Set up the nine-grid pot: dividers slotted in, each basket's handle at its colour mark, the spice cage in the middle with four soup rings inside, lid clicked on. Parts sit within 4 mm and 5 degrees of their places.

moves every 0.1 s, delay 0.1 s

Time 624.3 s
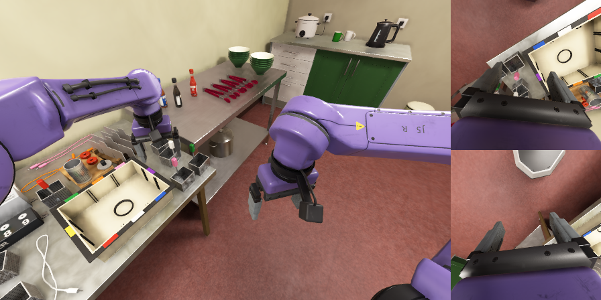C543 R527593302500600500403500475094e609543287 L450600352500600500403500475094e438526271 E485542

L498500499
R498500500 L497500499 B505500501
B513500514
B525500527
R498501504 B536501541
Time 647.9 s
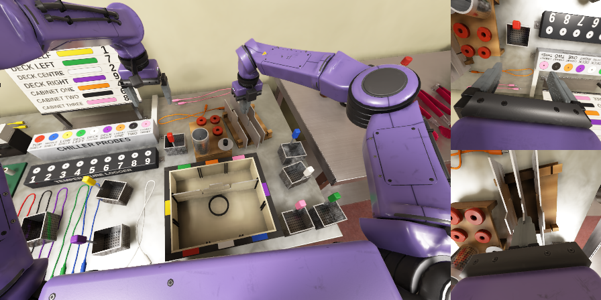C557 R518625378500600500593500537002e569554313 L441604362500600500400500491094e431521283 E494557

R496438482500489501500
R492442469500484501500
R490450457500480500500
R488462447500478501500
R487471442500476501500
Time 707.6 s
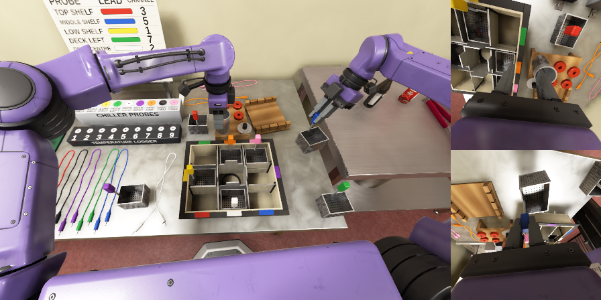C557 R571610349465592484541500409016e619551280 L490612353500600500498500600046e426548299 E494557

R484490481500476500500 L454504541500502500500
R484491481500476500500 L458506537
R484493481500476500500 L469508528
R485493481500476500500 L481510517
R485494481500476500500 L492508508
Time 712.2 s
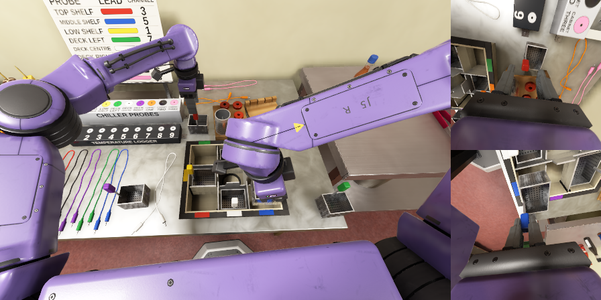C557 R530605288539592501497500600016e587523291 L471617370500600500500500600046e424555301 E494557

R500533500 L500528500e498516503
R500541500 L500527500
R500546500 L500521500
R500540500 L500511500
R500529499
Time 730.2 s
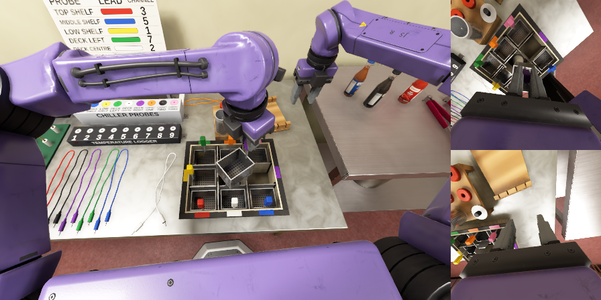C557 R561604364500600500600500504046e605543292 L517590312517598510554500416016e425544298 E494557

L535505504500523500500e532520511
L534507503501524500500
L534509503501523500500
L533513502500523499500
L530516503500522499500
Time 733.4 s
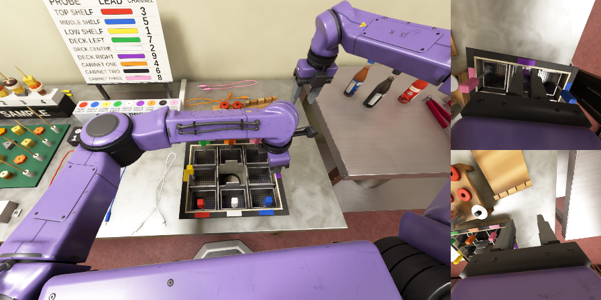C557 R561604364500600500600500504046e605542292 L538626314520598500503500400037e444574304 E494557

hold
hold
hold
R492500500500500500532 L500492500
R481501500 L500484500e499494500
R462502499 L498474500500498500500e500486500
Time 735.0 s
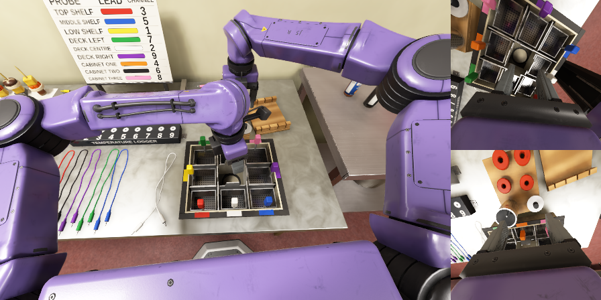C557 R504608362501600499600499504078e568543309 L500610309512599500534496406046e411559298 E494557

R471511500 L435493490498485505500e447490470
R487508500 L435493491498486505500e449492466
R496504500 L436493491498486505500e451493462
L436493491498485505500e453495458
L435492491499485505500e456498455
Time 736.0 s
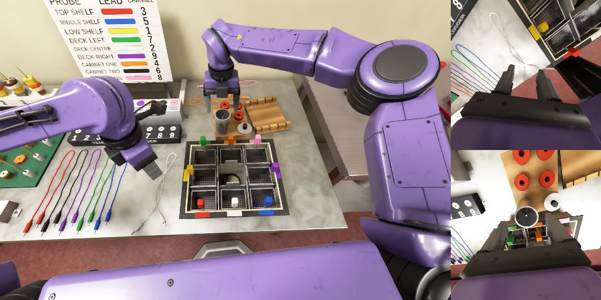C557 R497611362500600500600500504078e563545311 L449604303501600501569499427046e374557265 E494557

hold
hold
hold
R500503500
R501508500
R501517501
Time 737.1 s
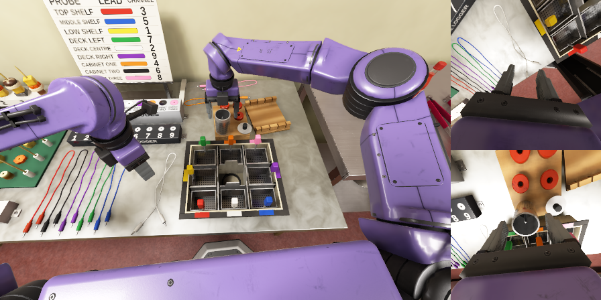C557 R497620362500600500600500504078e562549312 L447604302500600500569500428046e373557263 E494557

hold
hold
R500500499500500501460
R500500499500500501460
R500500499500500500460
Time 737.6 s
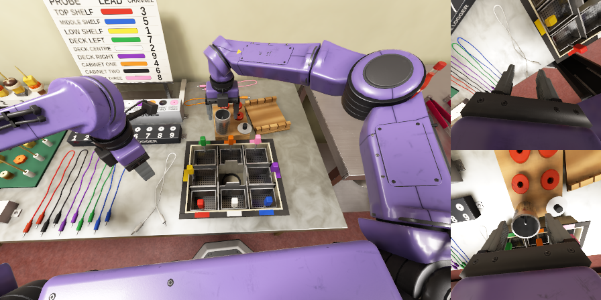C557 R497620362500600500600500504054e563549312 L447604302500600500569500428046e373557263 E494557

R500500500500500500490
R500500500500500500490
R500500501500500500490
R500500500
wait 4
R500492500
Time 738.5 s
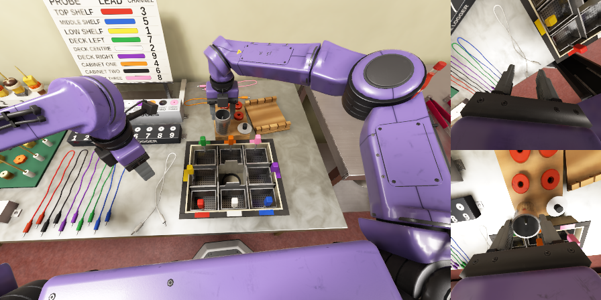C557 R497620362500600500600500504054e563549312 L447604302500600500569500428046e373557263 E494557

R500483499
R500467496
R502454491
R503448480
R505450469
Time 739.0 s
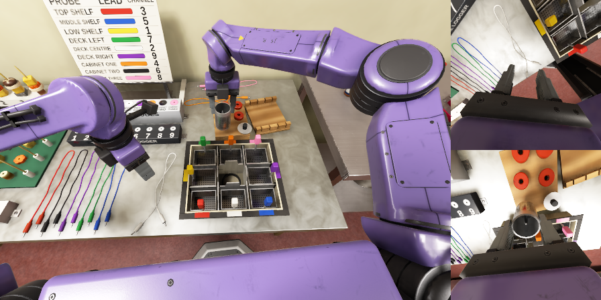C557 R498606359500600500600500504054e565542309 L447604302500600500569499428046e373557263 E494557

R507464455
R509477446
R510492440
R510502438
R510510437
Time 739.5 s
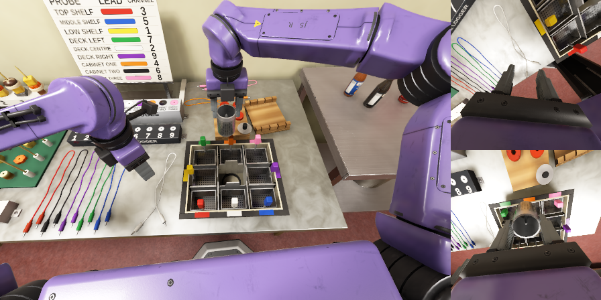C557 R501597337500600501600500504054e577534303 L447604302500600500569499428046e373557263 E494557

R509515438
R508520444499501500500
R507523453
R505524469
R502522484
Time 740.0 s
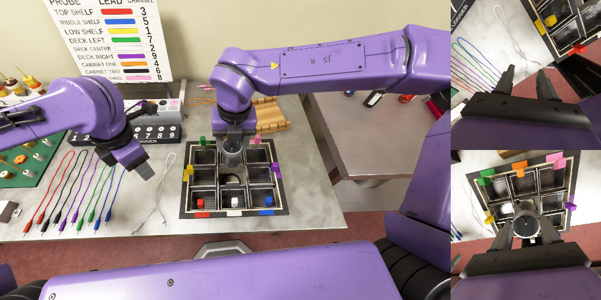C557 R504605315500600500600500503054e586536301 L447603302500600500569500428046e373557263 E494557

R501515494
hold
hold
R500499500
hold
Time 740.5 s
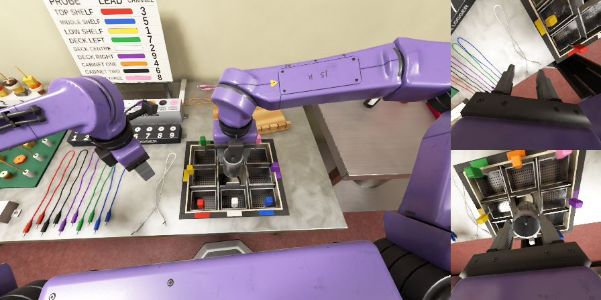C557 R504609313500600500600500503054e586537302 L447604302500600500569500428046e373557263 E494557

hold
hold
R500506499
R500514499
R500528499
R500538500
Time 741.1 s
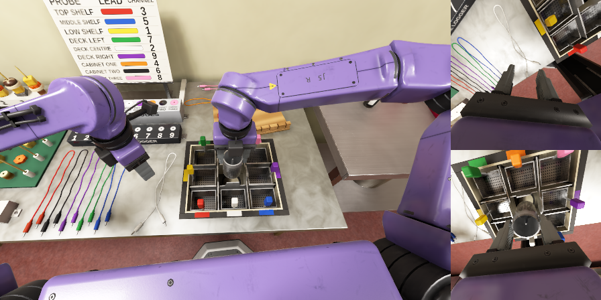C557 R504613313500600500600500503054e585539303 L447603302500600500569500428046e373557263 E494557

R500546499
R500547499
R500541499
R501532500
R500522500
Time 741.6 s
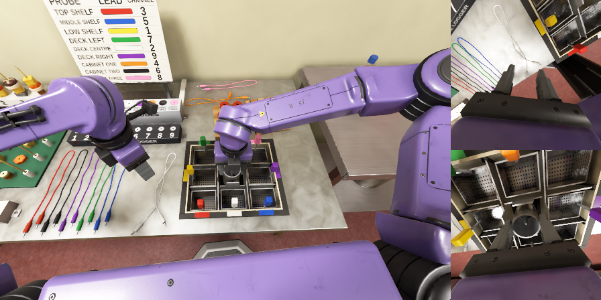C557 R504632313500600500600500503054e582547307 L447604302500600500569500428046e373557263 E494557

R501515500
R500508500
R500503500
hold
hold
R500501500500500500510
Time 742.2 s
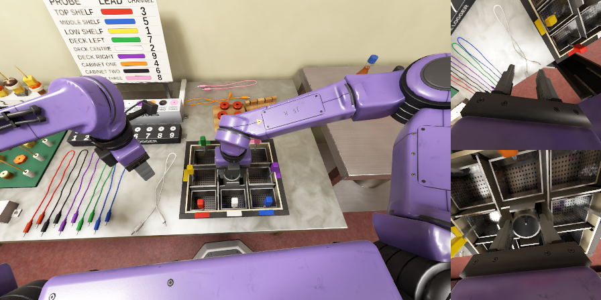C557 R504636313500600500600500503054e582549309 L447604302500600500569500428046e373557263 E494557

R500501500500500500509
hold
L500500500
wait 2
R500493499
R500483500
R501467504
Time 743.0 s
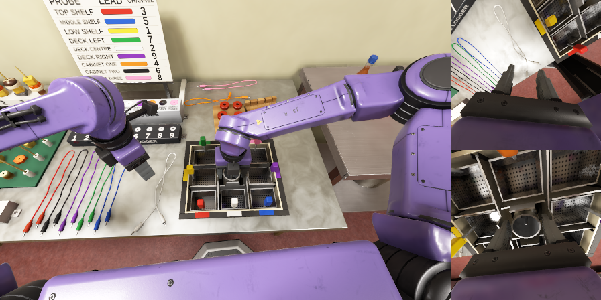C557 R504635313500600500600500503063e582548308 L447604302500600500569500428046e373557263 E494557

R501457511
R503456525
R505462540
R507474554
R508485561
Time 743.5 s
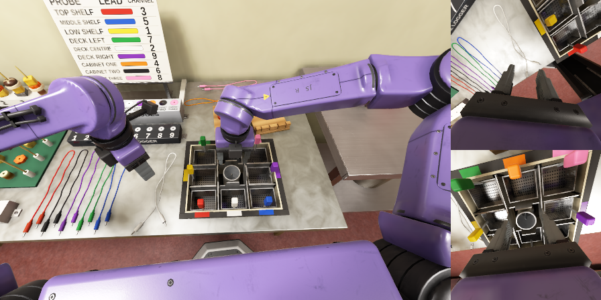C557 R506618323500600500600500503063e585542305 L447604302500600500569500428046e373557263 E494557

R508495563
R508501564
R508504563
R508507564
R508510564501499500500
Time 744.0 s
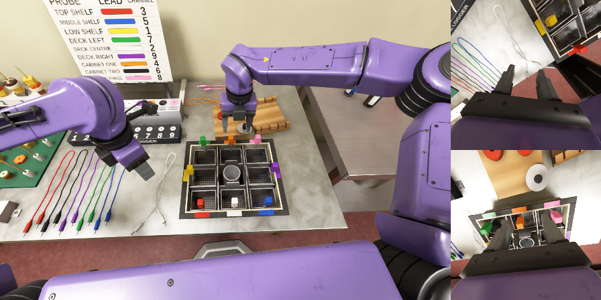C557 R509616350500600499600500503063e578545308 L447604302500600500569500428046e373557263 E494557

R507512563
R507517559
R506521552
R504524537
R502522521
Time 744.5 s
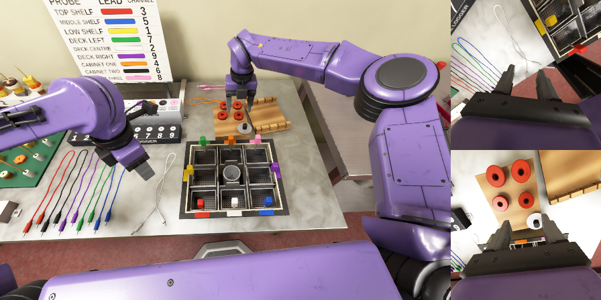C557 R512623375500600499600500504063e565554313 L447604302500600500569500428046e373557263 E494557

R501515508
hold
hold
hold
hold
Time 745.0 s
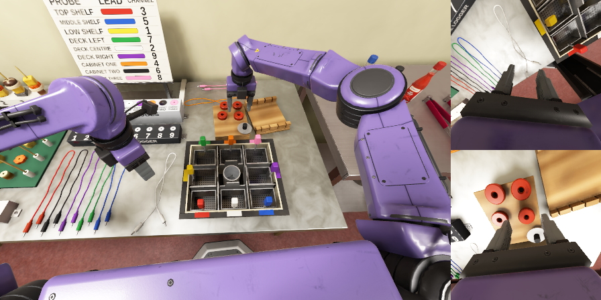C557 R513627379500600500600500504063e564557314 L447604302500600500569500428046e373557263 E494557

hold
hold
R500500500500500500486
hold
hold
hold
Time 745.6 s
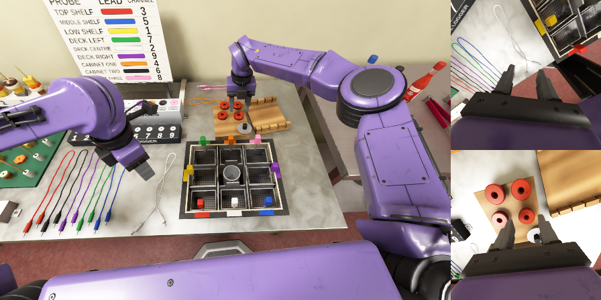C557 R513628379500600500600500504049e564557314 L447604302500600500569500428046e373557263 E494557

R500504499
R501511499
R501519499
R501522500
R501519500
R500511500
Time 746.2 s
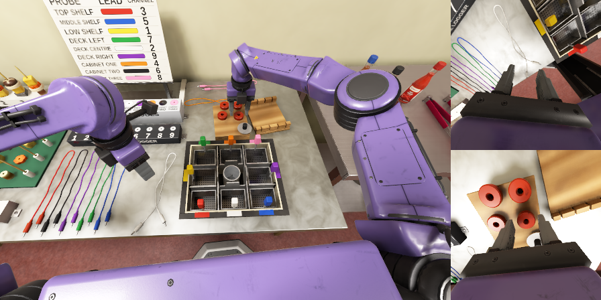C557 R513635379500600500600500504049e564560315 L447604302500600500569500428046e373557263 E494557

hold
hold
hold
R500500500500500500486
hold
hold
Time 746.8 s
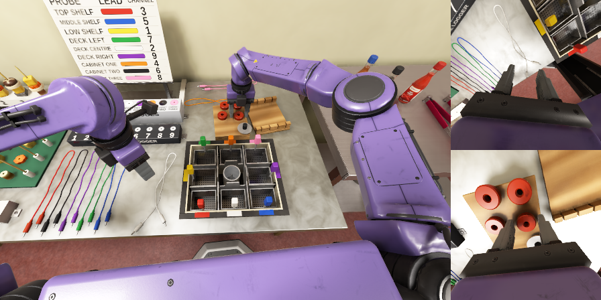C557 R513635379500600500600500504038e564561315 L447604302500600500569500428046e373557263 E494557

R500500500500500500495
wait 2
R500493499500500500507
R500484498
R499469490
R498459480
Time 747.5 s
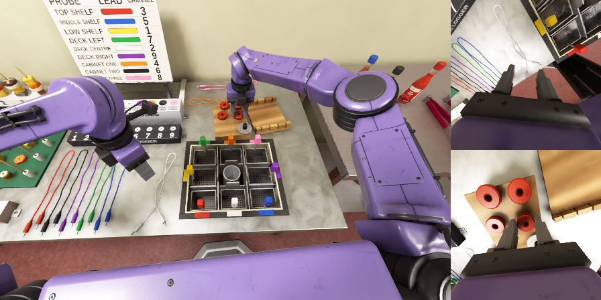C557 R513633378500600500600500504037e565558314 L447604302500600500569500428046e373557263 E494557

R496457464
R495463453
R493472443
R493480439e526475485
R492486437499501500500
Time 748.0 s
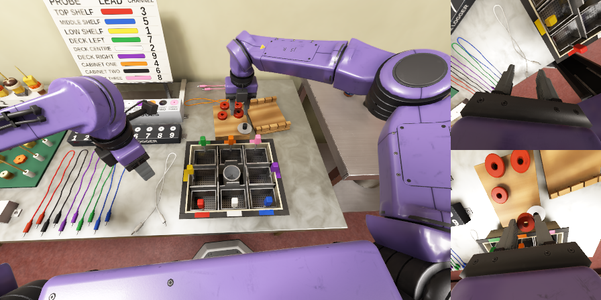C557 R511617361500600501600500504037e576545309 L447604302500600500569499428046e373557263 E494557

R492490436
R492494436
R492497435
R492502435
R492506437
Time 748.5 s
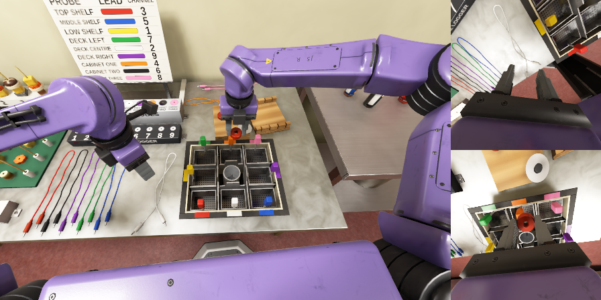C557 R507613334500600501600500503037e584540304 L447604302500600500569499428046e373557263 E494557

R493516445
R494524455
R496528471
R498524486
R500515496
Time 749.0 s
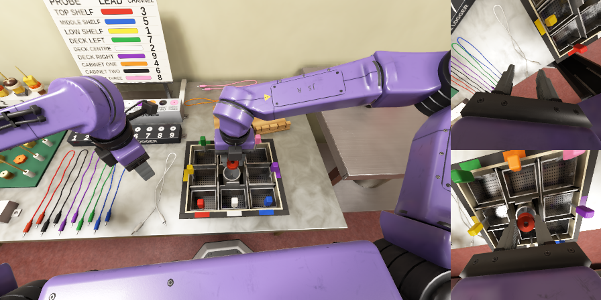C557 R504621314500600500600500503037e584542305 L447604302500600500569500428046e373557263 E494557

hold
hold
R500500500
hold
hold
hold
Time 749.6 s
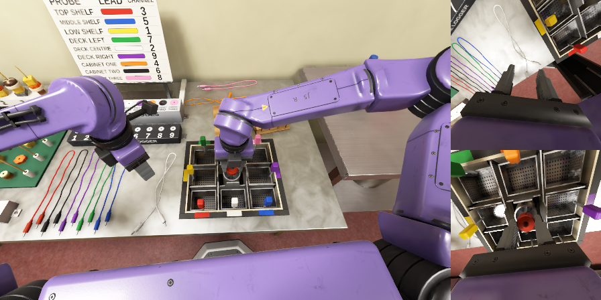C557 R504624313500600500600500503037e584543305 L447604302500600500569500428046e373557263 E494557

R500507500
R500515500
R500521499
R500520500
R500514500
hold
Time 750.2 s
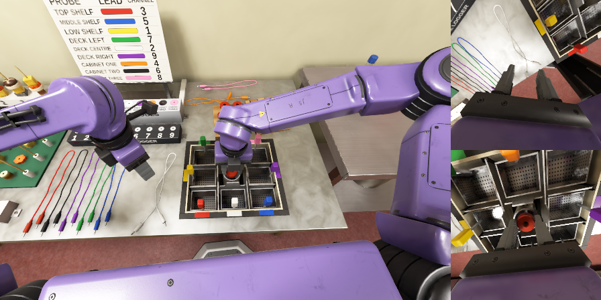C557 R504631313500600500600500503037e582546307 L447604302500600500569500428046e373557263 E494557

hold
hold
R500500500500500500510
R500500500500500500507
hold
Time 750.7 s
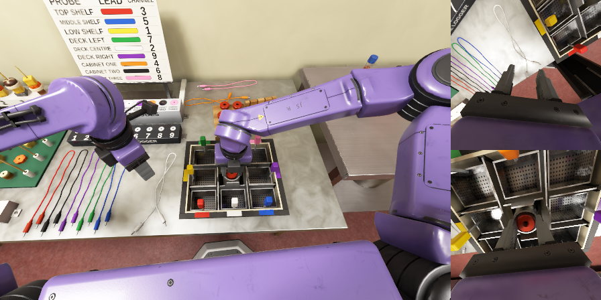C557 R504632313500600500600500503047e582546307 L447604302500600500569500428046e373557263 E494557

hold
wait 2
R500491500500500500505
R500481503501498501500
R499467515502494502500
R497461529503489503500
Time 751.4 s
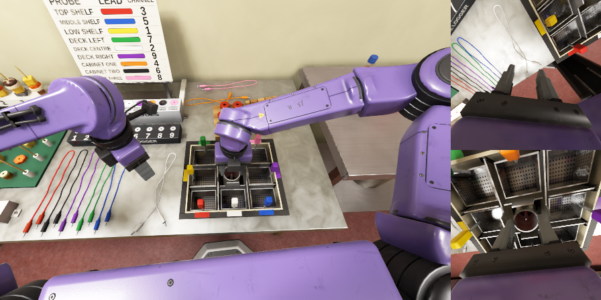C557 R504628314499600500600501505049e584544306 L447604302500600500569500428046e373557263 E494557

R496464547504485504500
R494474559505482505500
R495486567506482505500
R494494570507481504500
R495500571508482504500
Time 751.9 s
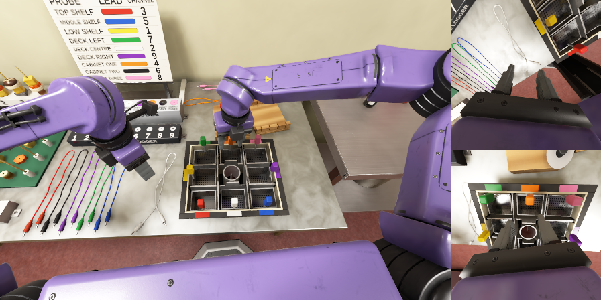C557 R502616336492599506596506528049e583543306 L447604302500600500569500428046e373557263 E494557

R494503571508481504500
R494506571509482504500
R494508571509482504500
R494510571509482503500
R494511570509482503500
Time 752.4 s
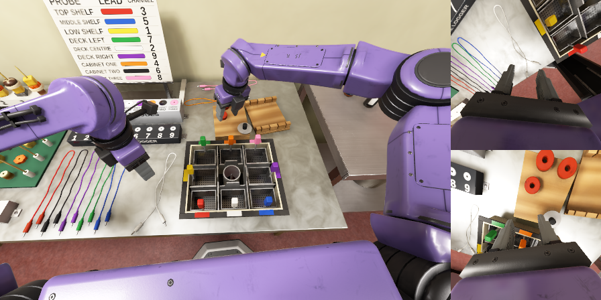C557 R500617367484598514584506554049e574550311 L447604302500600500569500428046e373557263 E494557

R494514568510482502500
R494518562510484502500
R496521545508488502500
R497521527505493501500
R499515511503497501500
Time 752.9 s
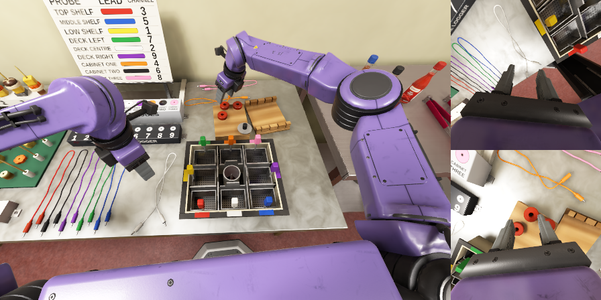C557 R498624392477595520569501572049e561562315 L447604302500600500569500428046e373557263 E494557

R499507504
hold
hold
hold
hold
hold
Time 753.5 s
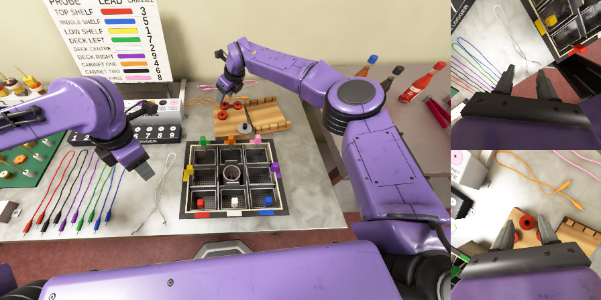C557 R498627394476595522568500573049e560564315 L447604302500600500569500428046e373557263 E494557

R500507500
R500515500
R500522500
R500522500
R500515500
hold
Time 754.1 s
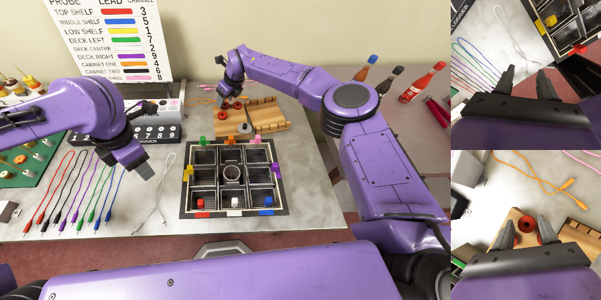C557 R498634394476595522568500573049e560567315 L447604302500600500569500428046e373557263 E494557

R500502499
hold
hold
R500500500500500500486
hold
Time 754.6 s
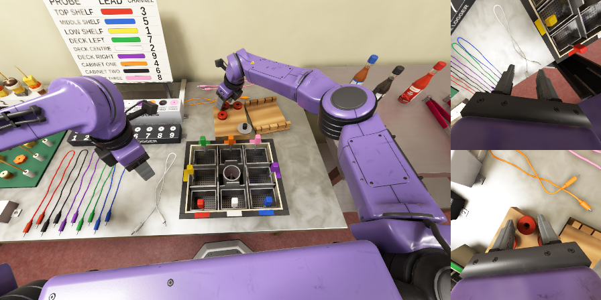C557 R498635394476595522568500573049e560568316 L447604302500600500569500428046e373557263 E494557

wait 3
R500499500500500500496
hold
hold
R500500500
R500499500
R500492500
R500483498
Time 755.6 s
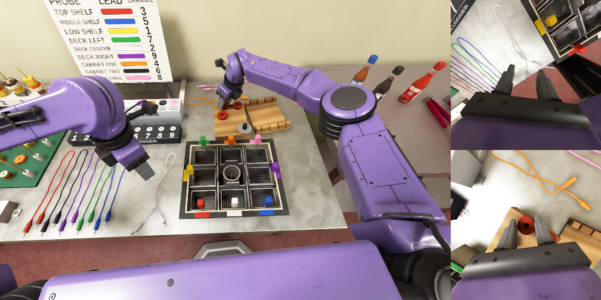C557 R498635394476595522568500573037e560567316 L447604302500600500569500428046e373557263 E494557

R501473490500502500500
R502468479500505500500
R504468463500508500500
R505472449500510500500
R506478439499511500500
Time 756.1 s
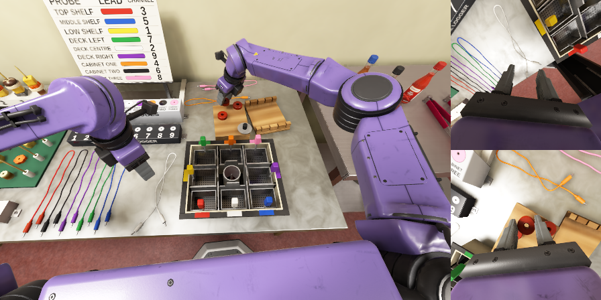C557 R498623386477594524572500569037e571556313 L447604302500600500569499428046e373557263 E494557

R506482436499512500500
R505485435499512500500
R505487434499512499500
R505488434499512499500
R506489434499512499500
